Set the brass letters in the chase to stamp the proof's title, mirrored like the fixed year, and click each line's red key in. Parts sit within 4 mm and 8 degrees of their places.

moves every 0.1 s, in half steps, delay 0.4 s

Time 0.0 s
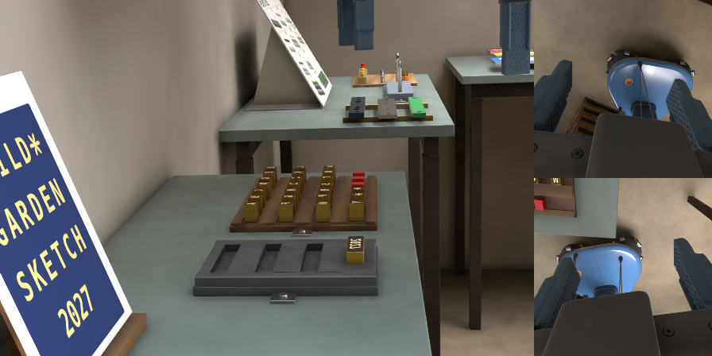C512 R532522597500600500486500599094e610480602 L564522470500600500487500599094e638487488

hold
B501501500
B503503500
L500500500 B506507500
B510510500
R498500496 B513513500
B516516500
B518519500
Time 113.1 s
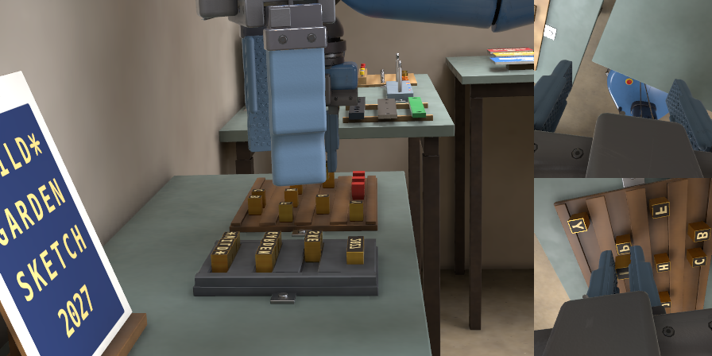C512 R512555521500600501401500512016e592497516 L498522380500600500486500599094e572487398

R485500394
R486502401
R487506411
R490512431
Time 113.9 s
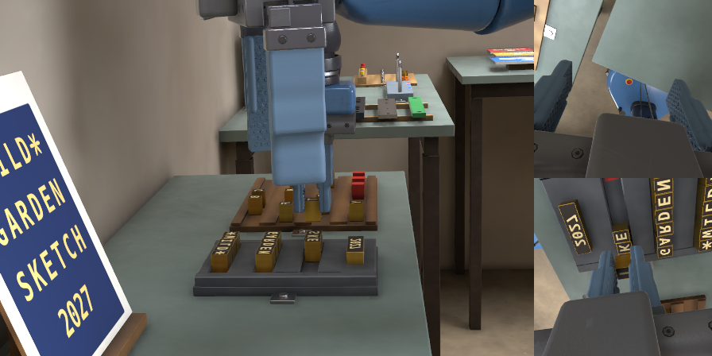C512 R507556476500600500401500512016e580495507 L498522380500600500486500599094e572487398

hold
R500516500
R502530502
R502530502
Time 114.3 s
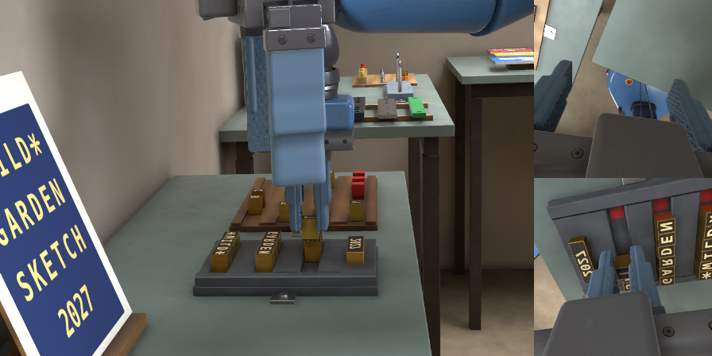C512 R506558469500600500401500512016e577495505 L498522380500600500486500599094e572487398

R500522502
R500514500
R502510502500500502512
hold
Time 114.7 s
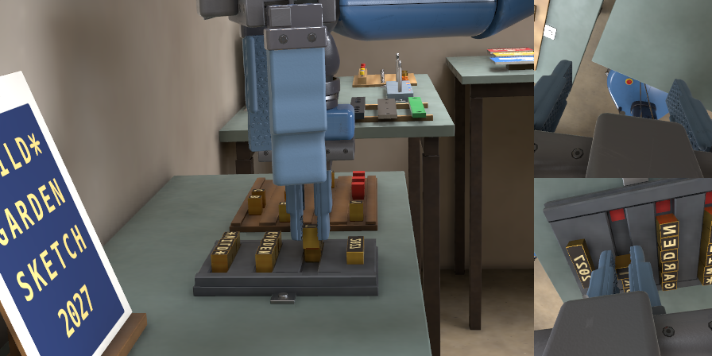C512 R506561469500600500401500512016e577494505 L498522380500600500486500599094e572487398

R500500500
hold
hold
hold
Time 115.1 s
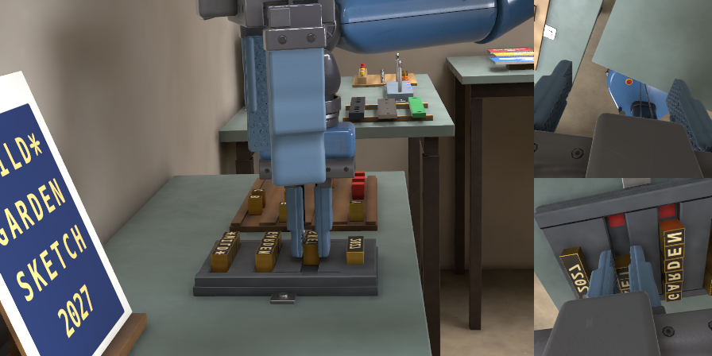C512 R506565470499600500401499512016e577494505 L498522380500600500486500599094e572487398

R500482502
R499466510
R493464534
R487472561
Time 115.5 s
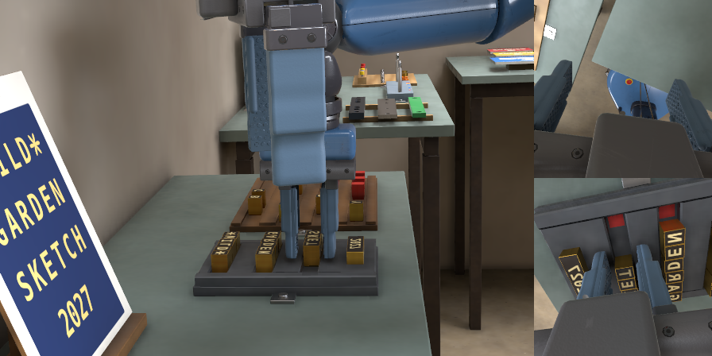C512 R506565470499600500401499512028e577494505 L498522380500600500486500599094e572487398

R483484583
R482494595
R480500599
R480500599
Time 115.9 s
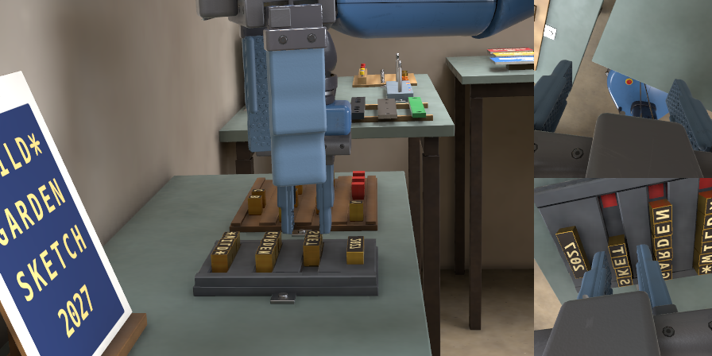C512 R505559475499600500401499512028e578495506 L498522380500600500486500599094e572487398

R480500599
R480498597
R480500597
R480500597502500498500
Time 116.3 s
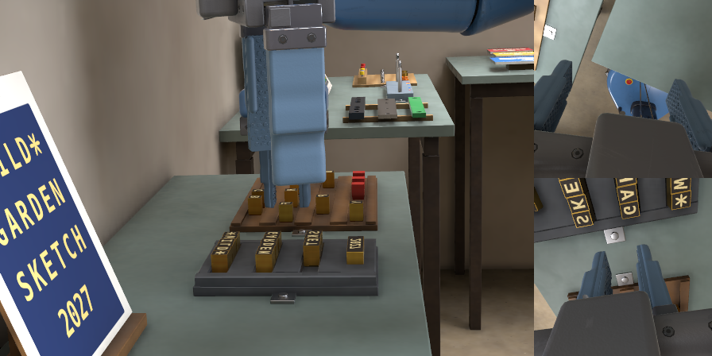C512 R500558496499600500401499512028e579495511 L498522380500600500486500599094e572487398

R480502593
R483506583
R489512563
R493516542
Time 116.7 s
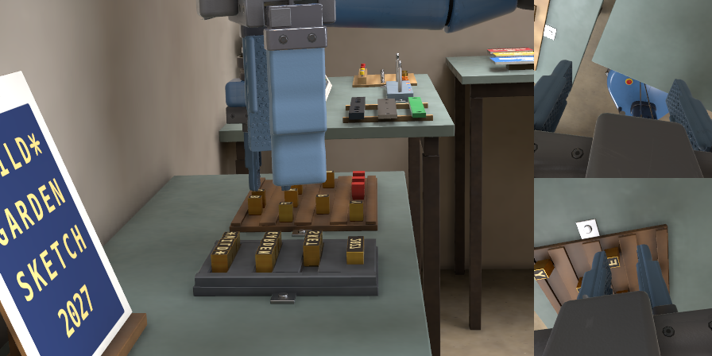C512 R496558518499600500401500512028e576495515 L498522380500600500486500599094e572487398

R496510520
R500504504
hold
hold
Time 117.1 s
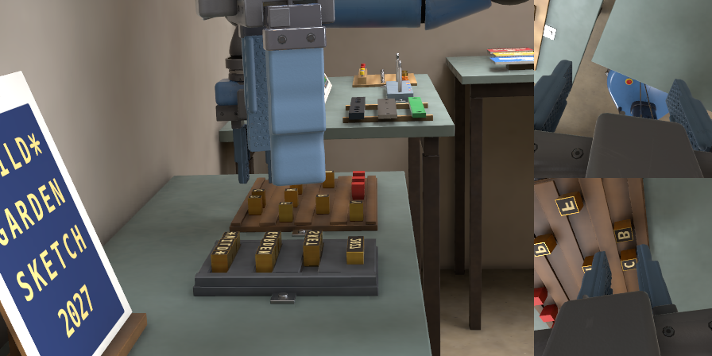C512 R492560534500600500401500512028e571493520 L498522380500600500486500599094e572487398

R500510498
R500520498
R500520500
R500514500500502500472
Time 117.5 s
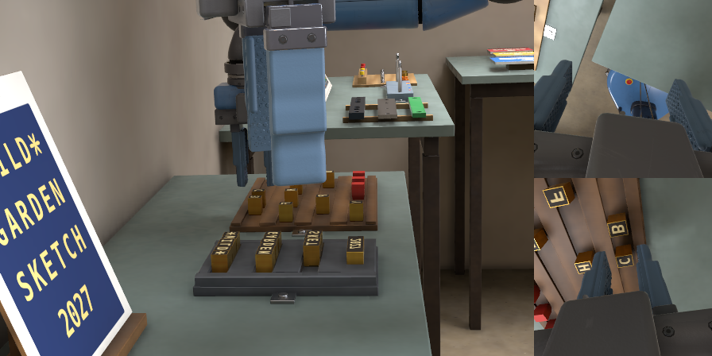C512 R492561535500600500401500512028e570493521 L498522380500600500486500599094e572487398

R500508500
R500504500
hold
hold
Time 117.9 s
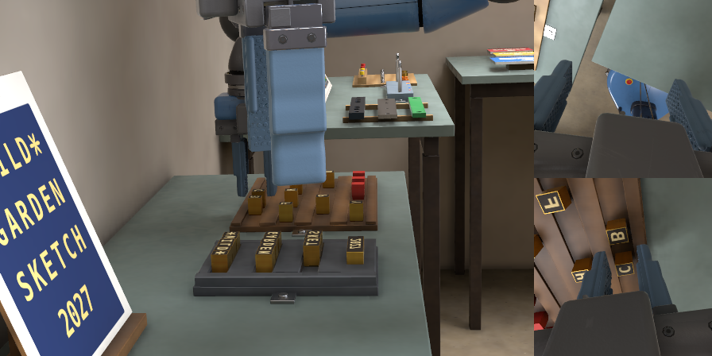C512 R492565535500600500401500513028e569493521 L498522380500600500486500599094e572487398

hold
hold
hold
hold
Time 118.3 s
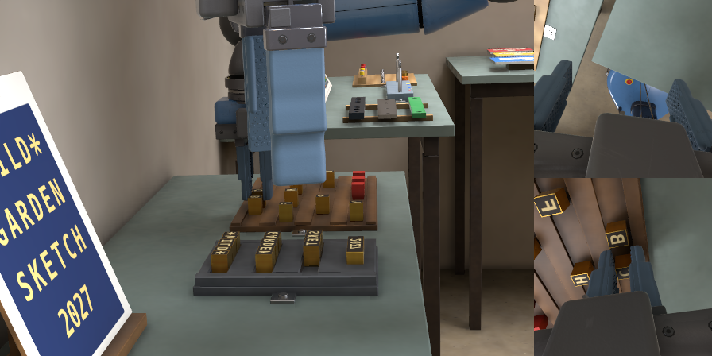C512 R492566535500600500401500513017e569493521 L498522380500600500486500599094e572487398

R500478500
R500456494
R506450470
R513454441
R517470417
R518490401
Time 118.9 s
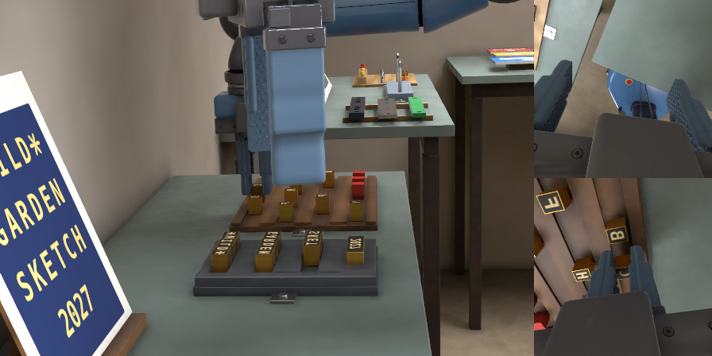C512 R492562535500600500401500513016e569493521 L498522380500600500486500599094e572487398

R519500393
R521500393
R521500395
R519500395
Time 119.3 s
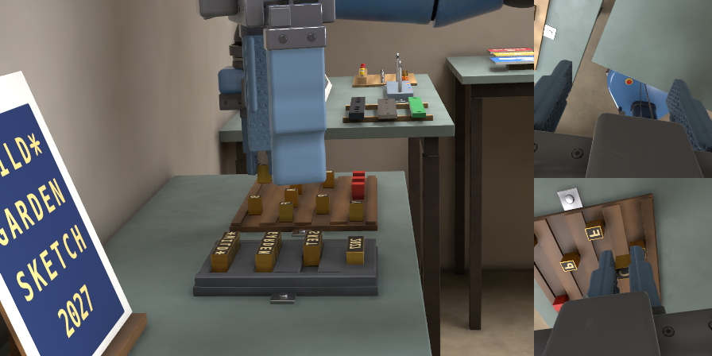C512 R495554521500600501401500513016e574494517 L498522380500600500486500599094e572487398

R521500393
R521500395
R518502401
R515504409
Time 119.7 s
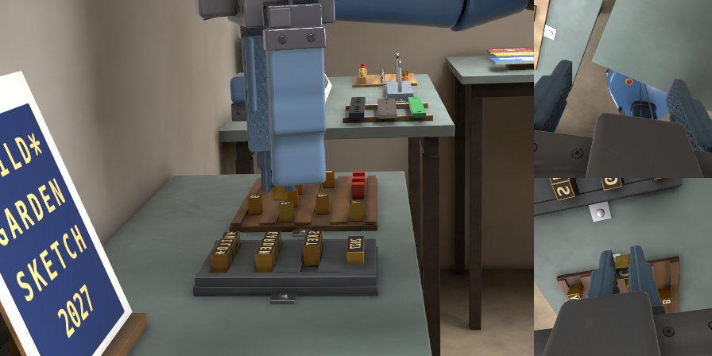C512 R499554497500600501401500513016e578495512 L498522380500600500486500599094e572487398

R512510431498498500500
R508514454
R504510478
hold
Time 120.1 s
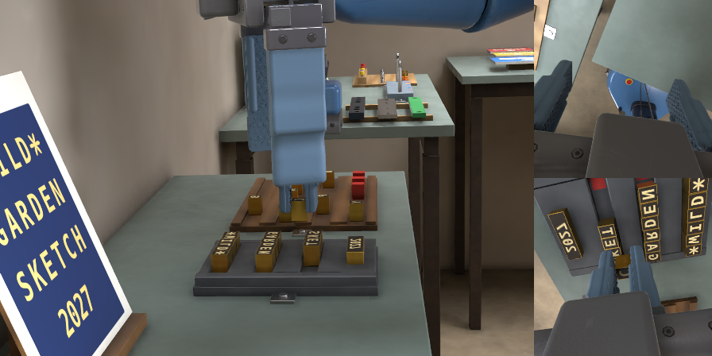C512 R504555474500600501401500513016e577495507 L498522380500600500486500599094e572487398

hold
hold
R500516502
R500532502
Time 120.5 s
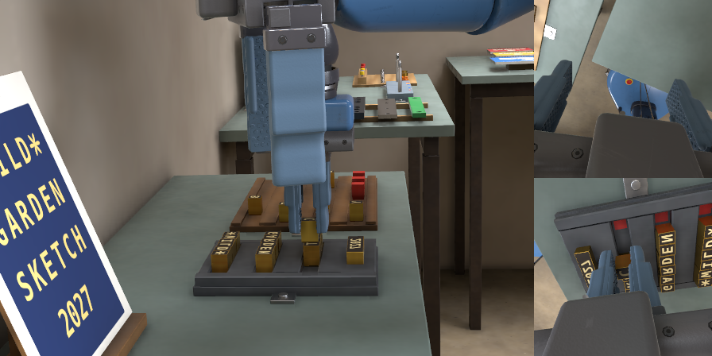C512 R505557466500600500401500512016e576494503 L498522380500600500486500599094e572487398

R500530502500502500500
R500522502
R502516500
R502510500500500500512
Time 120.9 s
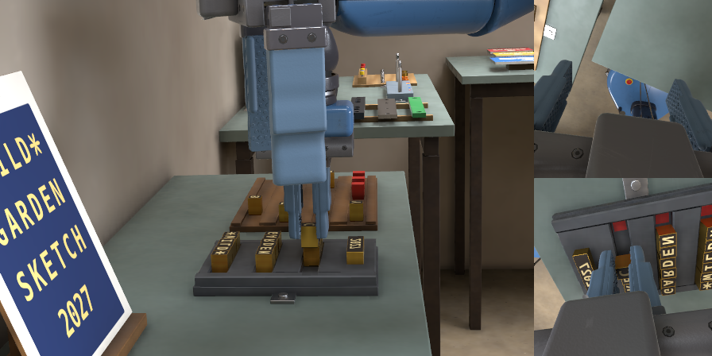C512 R505560466500600500401500512016e576494503 L498522380500600500486500599094e572487398

R500504500
hold
hold
hold
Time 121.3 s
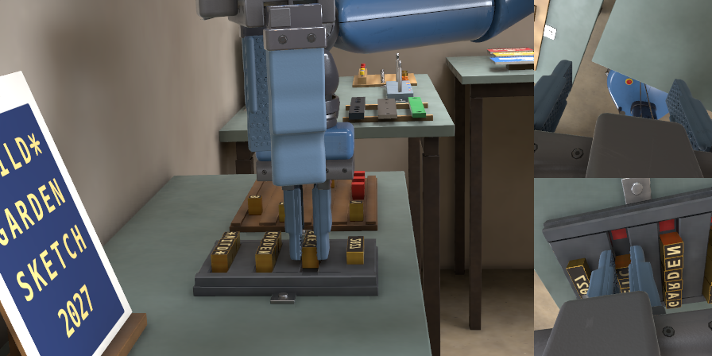C512 R505565466500600500401500513016e575494503 L498522380500600500486500599094e572487398

hold
hold
hold
R500482502
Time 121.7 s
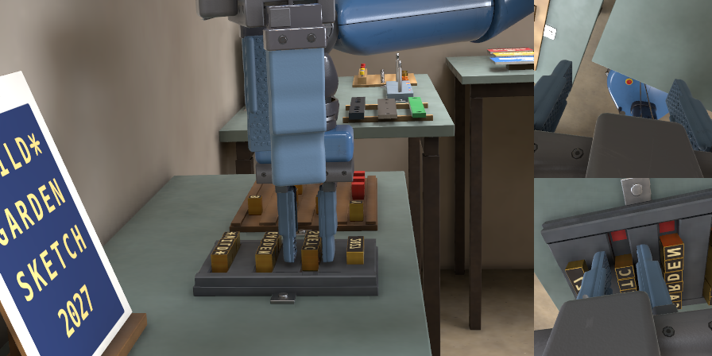C512 R505565466500600500401500513028e575494503 L498522380500600500486500599094e572487398

R499466510
R499464536
R499472564
R497484586
R498496598
R498500602
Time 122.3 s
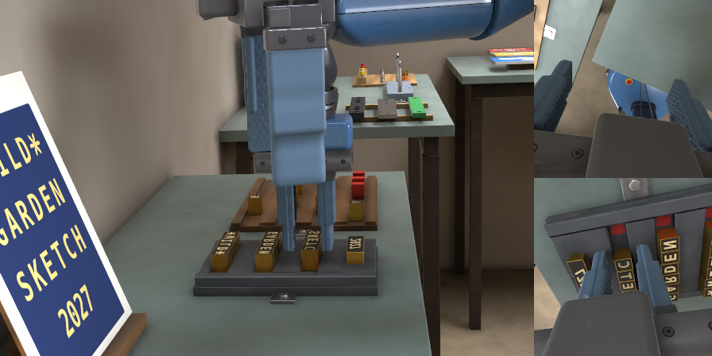C512 R505561467500600500401500513028e576494504 L498522380500600500486500599094e572487398

R498500602
R498500600
R498500600
R498500600
